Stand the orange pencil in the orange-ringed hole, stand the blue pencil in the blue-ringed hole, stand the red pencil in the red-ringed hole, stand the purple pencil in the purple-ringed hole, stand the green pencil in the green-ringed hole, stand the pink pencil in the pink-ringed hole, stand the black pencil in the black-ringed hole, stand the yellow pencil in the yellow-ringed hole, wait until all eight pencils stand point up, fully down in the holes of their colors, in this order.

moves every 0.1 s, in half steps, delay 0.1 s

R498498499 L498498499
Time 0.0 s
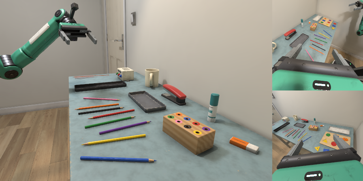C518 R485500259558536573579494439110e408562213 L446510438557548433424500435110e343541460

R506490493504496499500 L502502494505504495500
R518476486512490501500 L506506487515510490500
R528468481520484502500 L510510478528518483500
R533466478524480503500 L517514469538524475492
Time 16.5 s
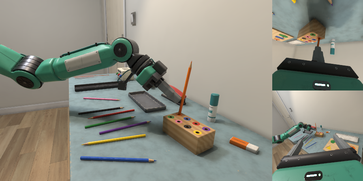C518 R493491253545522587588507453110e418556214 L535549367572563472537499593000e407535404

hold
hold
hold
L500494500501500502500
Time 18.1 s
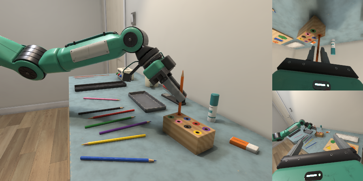C518 R493491253545522587588507453110e418556214 L537547366564572475537499593021e413526400

L450500509515514500500
L439500504527528501500
L438502493539544501500
L445504483549556501500
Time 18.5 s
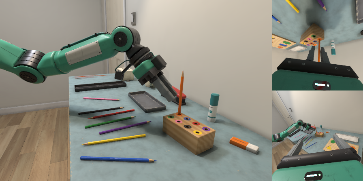C518 R493491253545522587588507453110e418556214 L529547367562575477546490588021e409531406

L452506478551562504500
L459504476550564506500
L463504475546566505500
L468504474544566506500
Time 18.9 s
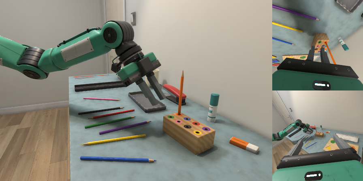C518 R493491253545522587588507453110e417557214 L519548363551584481577465553021e409527411

L470504475542568507500
L472502475540570507503
L473504476537570508500
L474504474535572510506
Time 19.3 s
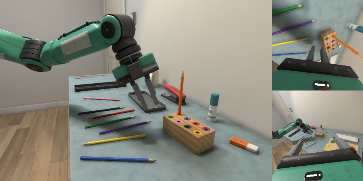C518 R493491253545522587588507453110e418557214 L513549357539591485592461499022e413520410

L475504472532574511500
L475504472528574512505
L476504468526574511500
L476504468523576513504
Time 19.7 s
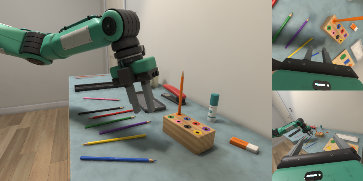C518 R493491253545522587588507453110e418557214 L508551351525596490579474444033e417514405

L474504466521576514500
L474506466519574516500
L475506464515568514500
L475506464511560513500
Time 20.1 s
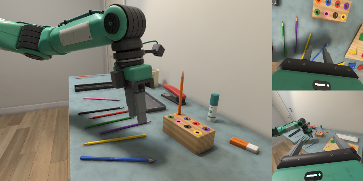C518 R493491253545522587588507453110e418556214 L504552344511599496539492408037e420508397

L477506464507550510500
L477504463506540508500
L479504465503526505500
L481504470501514504500
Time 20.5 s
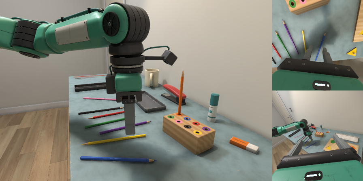C518 R493491253545522587588507453110e418556214 L499554336502600500503500400037e422506389

L488504484
L493500494
hold
hold
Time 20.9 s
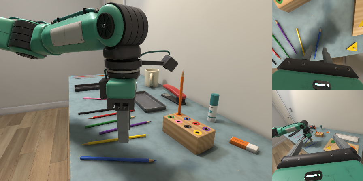C518 R493491253545522587588507453110e418556214 L497555332500600500497500400037e422507387

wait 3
L494520500500502500491
L492544500500502500490e497514495
L489562501
L489562503
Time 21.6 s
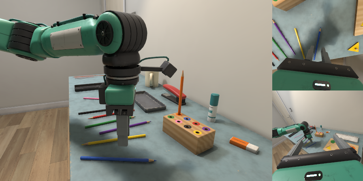C518 R493491253545522587588507453110e418556214 L497560332500600500496500400027e421508387

L489552501
L491536502
L494520500
L498510501
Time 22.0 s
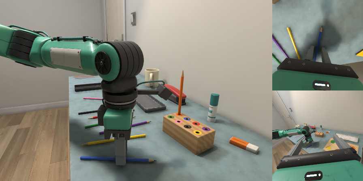C518 R493491253545522587588507453110e418556214 L495571332499600500496500400027e420514387

hold
hold
hold
L498500501501500498473
hold
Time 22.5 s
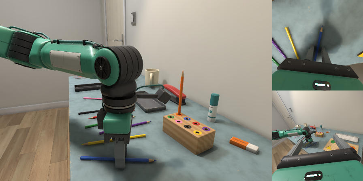C518 R493491253545522587588507453110e418556214 L495572332499600500496500400027e420514386

hold
hold
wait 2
L497480503
L499460504501500498500
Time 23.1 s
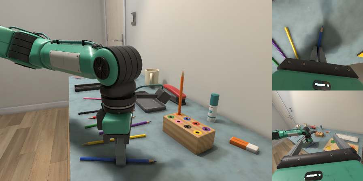C518 R493491253545522587588507453110e418556214 L495572331500600500496500400007e419515387

L505432505501500488500
L510414509502498478500
L522404517505496460500
L535408524507494444500
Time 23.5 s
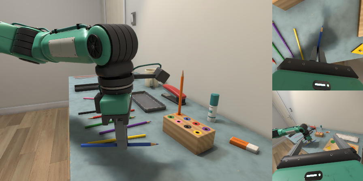C518 R493491253545522587588507453110e418556214 L496560333509600501496502400007e420510392

L545422531507492431500
L552432535506492427500
L556446538504494426500
L560452539504494426500
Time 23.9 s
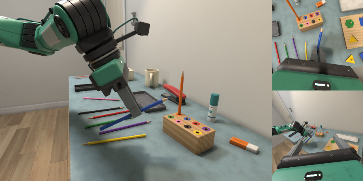C518 R493491253545522587588507453110e418556214 L506543339551585508504507400007e419506406

L561458542503494424500
L563462542502496424500
L566468545501498428500
L568472546502498432500
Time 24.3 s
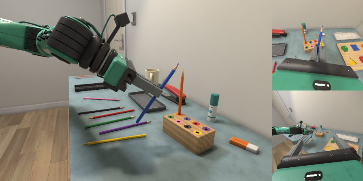C518 R493491253545522587588507453110e418556214 L519534347587547513512505401007e415509414

L568480546501498444500
L565488541502500457500
L555498534502500471500
L544508529501500482500
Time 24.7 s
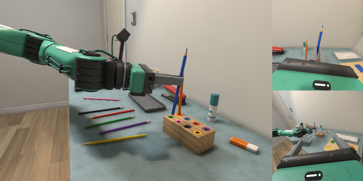C518 R493491253545522587588507453110e418556214 L533530356599509514514501401007e413516414

L528514518499500489500
L517514513
L507508506
hold
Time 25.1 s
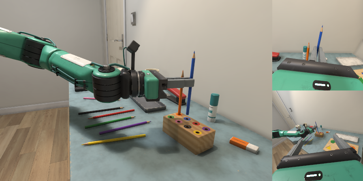C518 R493491253545522587588507453110e418556214 L541532360599500514514500401007e413519410

hold
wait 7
L496500501
L496504501
L495508503
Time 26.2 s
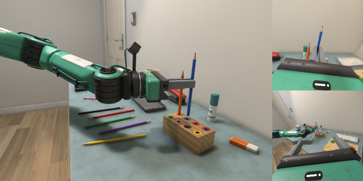C518 R493491253545522587588507453110e417556214 L541533360599500514514500401007e413519409

L496508501
L496506501
L496504501
L498502501
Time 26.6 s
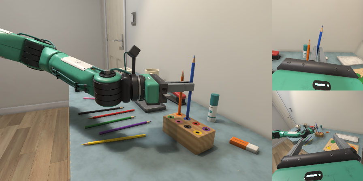C518 R493491253545522587588507453110e418556214 L541535360599500514514500401007e413520409

hold
L498500501
hold
L498502501
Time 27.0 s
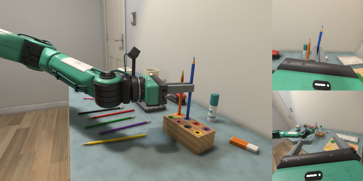C518 R493491253545522587588507453110e418556214 L541536360599500514514500401007e413520409

L498504501
L498504501
hold
hold
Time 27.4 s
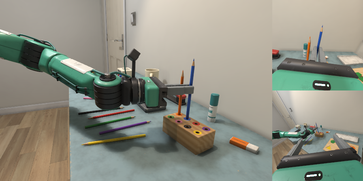C518 R493491253545522587588507453110e417556214 L541537361599500514514500401007e413521408

L498504501
L498512501
L496518501
L496522501e503504488
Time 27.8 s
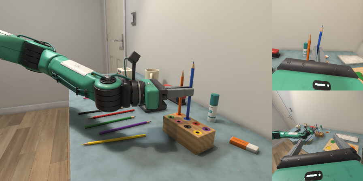C518 R493491253545522587588507453110e417556214 L541539361599500514514500401007e413522408

L498524501
L498522501
L498518501
L498510501
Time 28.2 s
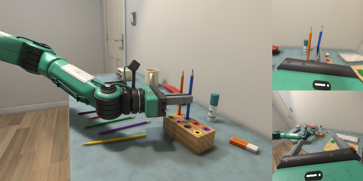C518 R493491253545522587588507453110e417556214 L541544361599500514514500401007e413523406

L498504501
L496502499500500500514
L498500499500500500507
L498498501
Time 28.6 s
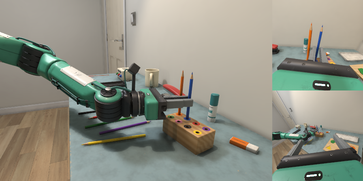C518 R493491253545522587588507453110e417556214 L541546360599500514514500401021e412524406

hold
hold
hold
hold
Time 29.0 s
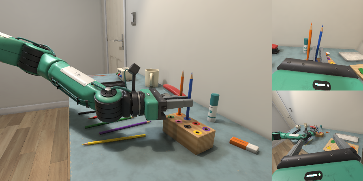C518 R493491253545522587588507453110e417556214 L541546361599500514514500401014e412524406

hold
L482496499
L462496496
L438498497
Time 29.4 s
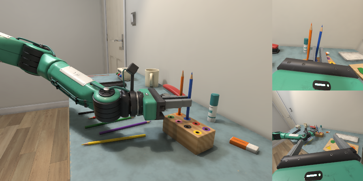C518 R493491253545522587588507453110e417556214 L539546360599500514514500401014e412524407

L423500499499498502500
L406502503497496510500
L392502507494494521500
L384504515488490534500e468498564
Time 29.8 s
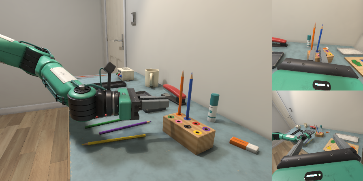C518 R493491253545522587588507453110e417556214 L522546360599505516516499401014e406528417

L383506524485486546509
L387510533485482554500
L393514541484480558520
L399516549484480556500
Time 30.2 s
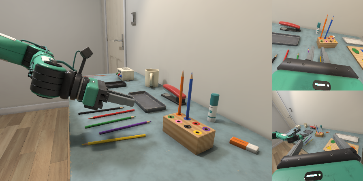C518 R493491253545522587588507453110e417556214 L498548365589539523527496404032e400527430

L406516555486480552503
L417518558488482544500
L428518559490486537500
L443518555495490526500
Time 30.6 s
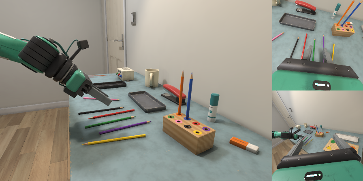C518 R493491253545522587588507453110e417556214 L480552376568568527539498408038e394526438

L455514550498492516500
L466510538498496508500
L477508529499498504500
L487504515
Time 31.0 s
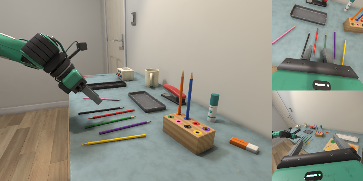C518 R493491253545522587588507453110e417556214 L471555385560575528543500410038e388526445

hold
hold
hold
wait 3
L512510510500500500494
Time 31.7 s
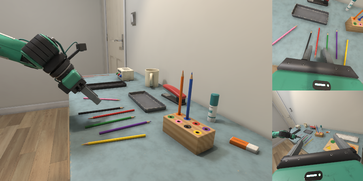C518 R493491253545522587588507453110e417556214 L471555386559575529543500410038e386526446

L529524516500500500489
L541538524
L547544525
L545546525
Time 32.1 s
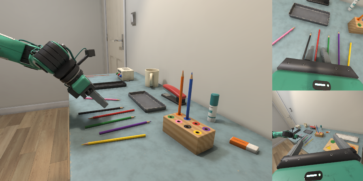C518 R493491253545522587588507453110e417556214 L477561389559576529543501410027e386527445

L538540519
L527530514
L516522511
L507514506
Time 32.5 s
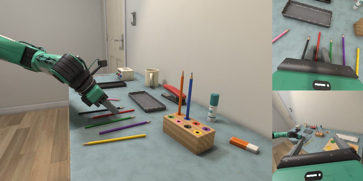C518 R493491253545522587588507453110e417556214 L485569393559576529543501410027e387528443

L501508502
hold
hold
L499504502500500500474
hold
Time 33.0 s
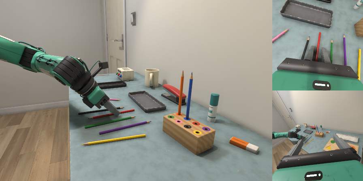C518 R493491253545522587588507453110e417556214 L486570393559575528543500410026e387529443

L499502502
hold
hold
hold
hold
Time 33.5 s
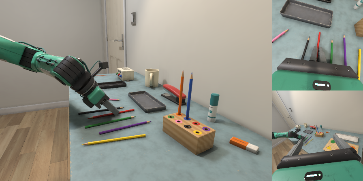C518 R493491253545522587588507453110e417556214 L486570393559575528543500410007e387529443

hold
L500484500
L501462498498498499500
L505436489491492495500
L509422475484482491500
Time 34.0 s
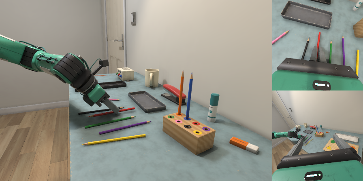C518 R493491253545522587588507453110e417556214 L486567393559575528543500410007e388528443

L516424457471466486500
L524438444462454481500
L527456441456448477500
L527464441453446474500
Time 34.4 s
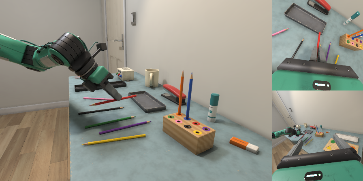C518 R493491253545522587588507453110e417556214 L490553385560575527561479423007e394528437

L525472447451444474500
L525476449451444474500
L526478453451446476500
L526478453449446475500
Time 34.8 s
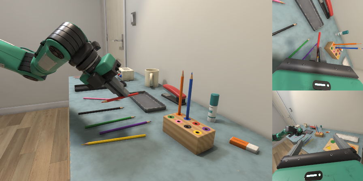C518 R493491253545522587588507453110e417556214 L496547374563573526577446465007e399535422

L526480458449446475500
L526482458449446475500
L528484458449446475500
L530482459449448475500
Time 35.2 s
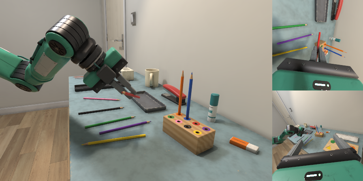C518 R493491253545522587588507453110e417556214 L502543364565572524569430518007e402541407

L534484462448448477500
L537484465446448477500
L543486466446448477500
L546484469446450477500e517486438
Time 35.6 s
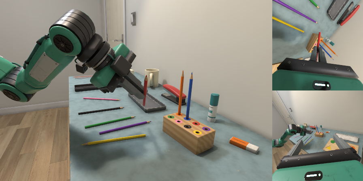C518 R493491253545522587588507453110e417556214 L509541356568570524542437566007e403544390

L553486475446450479500e528466468
L561488484444452478500e536448491
L569490492446454479500e536442491
L573492499451458482500e535438487
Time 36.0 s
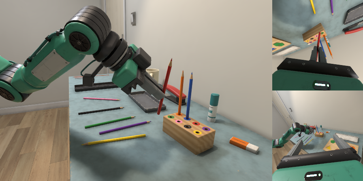C518 R493491253545522587588507453110e418556214 L521539351570568522503466594007e409538382

L567498504461466485500e533440486
L562502509472476488500e527442491
L549504511481486493500e524450490
L537504515489492495500
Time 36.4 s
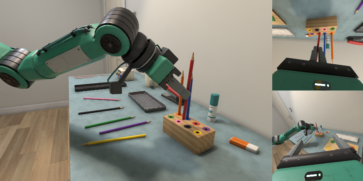C518 R493491253545522587588507453110e417556214 L536539351572566522476494597007e415526379

L524502511
L514502508
L507500504
L501498502
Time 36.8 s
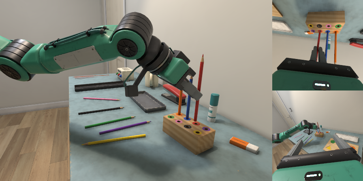C518 R493491253545522587588507453110e418556214 L542540353573566521473500596007e417521377

hold
hold
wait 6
L497498503498500501500
L499500504
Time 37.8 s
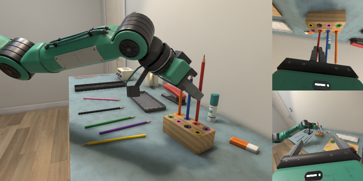C518 R493491253545522587588507453110e418556214 L543540353573566521473499596007e418520377

L499504504
L498506501
L496504501
L498502501
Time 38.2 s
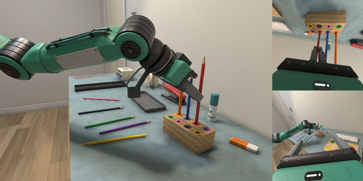C518 R493491253545522587588507453110e418556214 L543542353572566520473500596007e418520377

L498500501
L498500501
L496500501
L496502501
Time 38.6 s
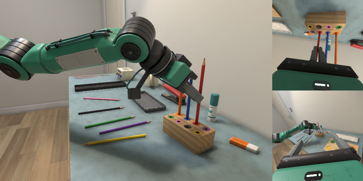C518 R493491253545522587588507453110e418556214 L543542353572566520473500596007e418520377

hold
L498500501
L498500501
L496502501
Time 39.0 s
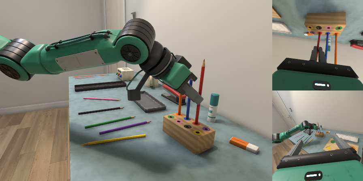C518 R493491253545522587588507453110e418556214 L543543353572566520473500596007e418520377

L496502501
hold
hold
hold
L498504501
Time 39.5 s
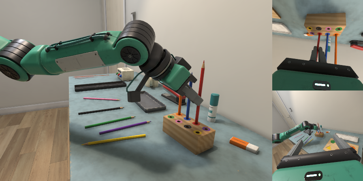C518 R493491253545522587588507453110e418556214 L543544353572566520473500596007e417521377

L498512501
L496520501
L496522501
L498522501
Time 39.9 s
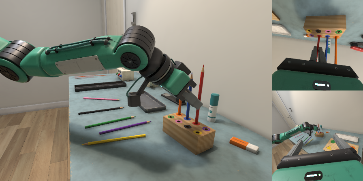C518 R493491253545522587588507453110e418556214 L543547353572566520473500596007e417522377

L498522501
L496518501
L496512501
L498504501
